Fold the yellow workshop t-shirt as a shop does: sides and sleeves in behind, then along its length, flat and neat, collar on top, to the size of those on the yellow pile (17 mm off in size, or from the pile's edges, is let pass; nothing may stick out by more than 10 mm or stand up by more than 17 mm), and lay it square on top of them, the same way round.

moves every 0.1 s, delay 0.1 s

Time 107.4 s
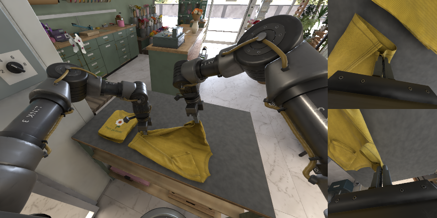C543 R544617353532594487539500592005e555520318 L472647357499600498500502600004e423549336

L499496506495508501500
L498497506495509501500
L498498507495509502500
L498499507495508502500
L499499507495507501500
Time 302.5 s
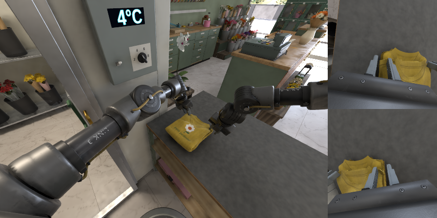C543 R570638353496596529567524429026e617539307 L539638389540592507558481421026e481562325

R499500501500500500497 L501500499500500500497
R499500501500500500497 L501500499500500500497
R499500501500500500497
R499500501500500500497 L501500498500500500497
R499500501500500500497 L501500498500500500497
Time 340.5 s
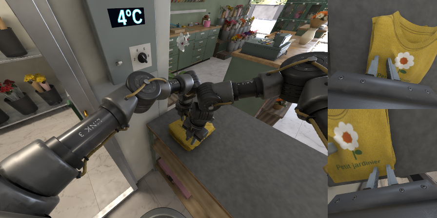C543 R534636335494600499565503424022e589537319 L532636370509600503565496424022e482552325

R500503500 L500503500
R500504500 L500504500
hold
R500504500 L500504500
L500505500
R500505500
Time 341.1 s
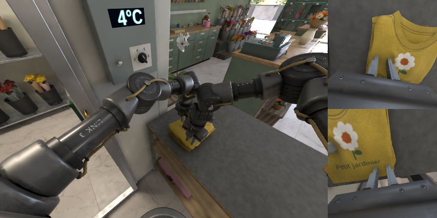C543 R534637335494600499565503424022e589537320 L532637370509600503565496424022e482552325

hold
L500505500
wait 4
R500495500 L499498500
R501486500500499500500 L499490500
R501483500 L499485501500500501500
R502484500 L499482502
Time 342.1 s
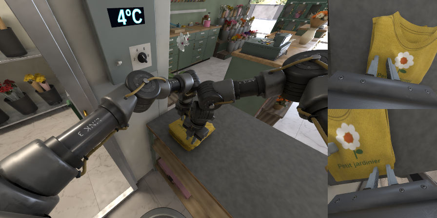C543 R534634335494600499565503424022e589535319 L531634369509600503565496424022e482551325

R505490503 L498483504
R509495508501500499500 L496485507
R515499515501500498500 L494487512500500499500
R520499521501500498500 L493488516
R524499523501500498500 L491489519500500499500
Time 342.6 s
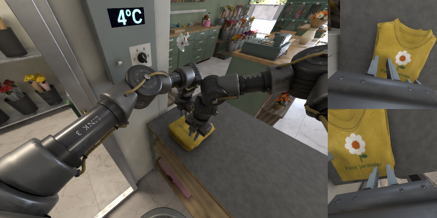C543 R538630338495600500565503424022e591532318 L530627373509600503565496424022e483547324

R524499523501500498500 L493490518500500499500e507500496
R520500519501500498500 L494490515500500499500e502497498
R514501515501500498500 L495491513500500499500e501498499
R508504510 L497491510e501497500
R504509506 L499492507500500499500e500497500
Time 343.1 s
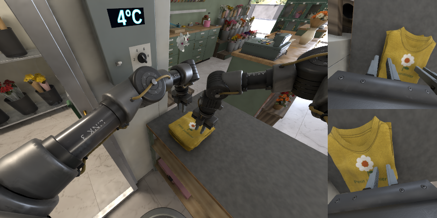C543 R548630348498600501566502424022e594532317 L527622381511599503565495424022e485546323

R502515503 L501493505501500499500e498495501
R501518501 L502495503501500499500e498496501
R500513501 Le498496502
R499506500
hold
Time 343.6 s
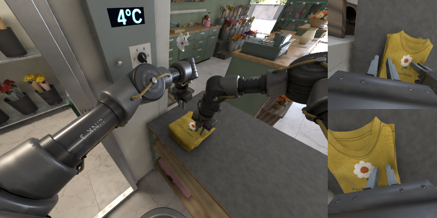C543 R549636349499600501565502424022e594536318 L527620383512599504565495424022e484544323

hold
hold
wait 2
R500501500
R500503500
R500504500
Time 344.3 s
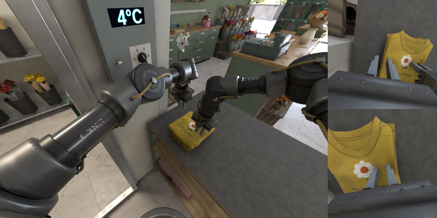C543 R549637349499600501565502424022e594536318 L527619383512599504565495424022e484544323

hold
R500503500
R500504500
R500505500
hold
hold
hold
R500505500
L500500501
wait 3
R500496500 L500500500
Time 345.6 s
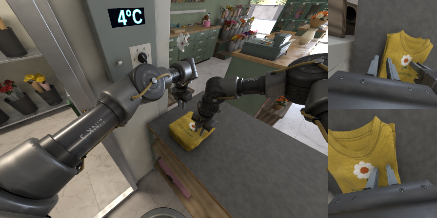C543 R549637350499600502565502424022e594537318 L527619383512599504565495424022e484544323

R500488499 L500498499
R500481499 L499497498499500501500
R501479498 L498496497
R501484498499501500500
hold
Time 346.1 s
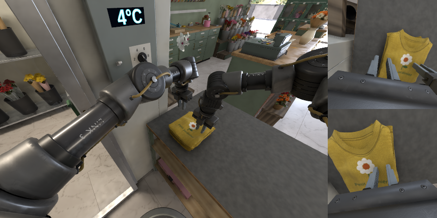C543 R549630349499600501565502424022e595533317 L527618382511599503565495424022e484543323

hold
R499501501
hold
R501495498501500500540 L499499498499500501540
R503486495502500501540 L498497496499500502540
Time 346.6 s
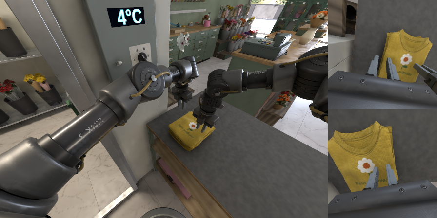C543 R549630349499600500565501424022e594532317 L527618382511599503565495424022e484543323

R506479491502500502540 L497496494498500502540
R508477487502500502540 L496495492498500502540
R511476483502500501540 L494496490498500503540
R512475480502500501540 L492495490498500503540
R511481483501500501540e519484485 L493496491498500502539
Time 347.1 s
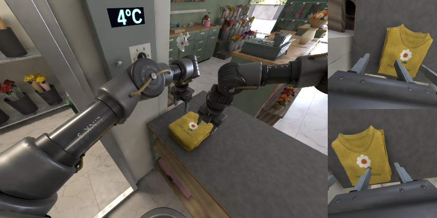C543 R553619343497600504565506424072e602526312 L524617378507600500565495424078e484541322

R506489490500500501530
L499499498
hold
hold
hold
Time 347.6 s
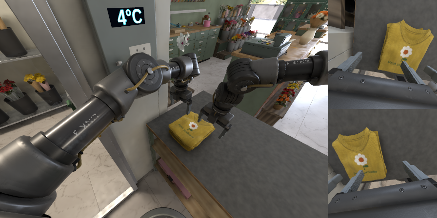C543 R555615339495600505565507424110e607522308 L523616377506600498565495424110e483538323

R500497500e500497500 L500497499e502498499
R500491500e500491500 L500491500e501492499
R500484500e500484500 L500484500e501484500
R500478499e500478500 L499477500e500478500
R499472499e500474499 L499472499e501474499
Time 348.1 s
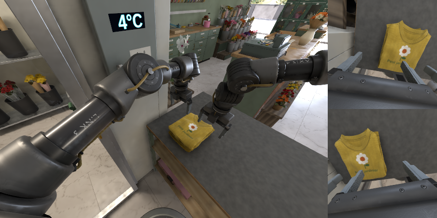C543 R555615340495600505565506424110e607523308 L523616377506600498565495424110e483539323

R500471500e500473498 L500471499e501473499
R500473500e500475499 L500473500e501475499
R500477500e500477500 L500477500e500476500
R499477500e500477500 L500478500e500476500
R499477500e500477500 L500478500e500477500
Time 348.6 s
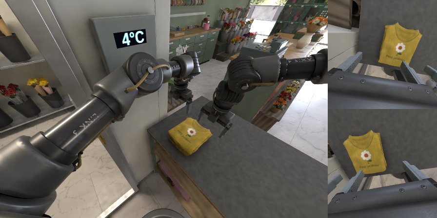C543 R555614340495600505565506424110e607522308 L523614377506600498565495424110e483539323

R500476500e500477500 L499476500e501477500
R500475500e500476500 L499475500e501476500
R500475500e500475500 L500475500e500475500
R500476500e500476500 L500476500e500475500
R500477500e500476500 L500476499e500476500
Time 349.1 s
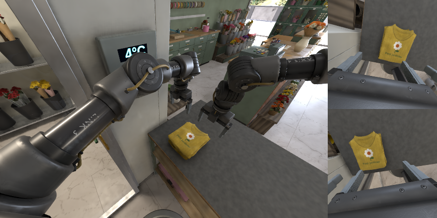C543 R555614340495600505565506424110e607522308 L523614377506600498565495424110e483539323

R500477500e500476500 L500476500e500476500
R499478500e500477500 L500478500e500477500
R500482499e500481501 L500483500e500481500
R500489499e500487501 L500489499e500487501
Le500494500
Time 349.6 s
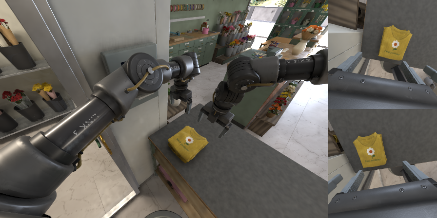C543 R555615340495600505565507424110e607522308 L523615377506600498565495424110e483539323

hold
hold
hold
L499499500
hold
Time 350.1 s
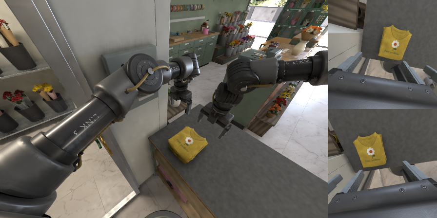C543 R555616340495600505565506424110e607522308 L523616377506600498565495424110e483538323

hold
hold
hold
hold
hold
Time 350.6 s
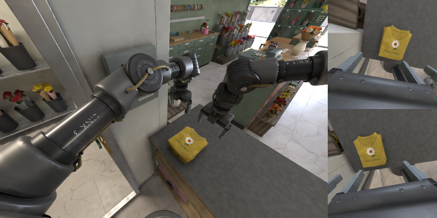C543 R555616340495600505565506424110e607522308 L523616377506600498565495424110e483538323

hold
hold
hold
hold
hold
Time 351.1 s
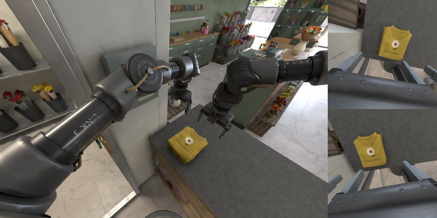C543 R555616340495600505565506424110e607522308 L523616377506600498565495424110e483538323

done
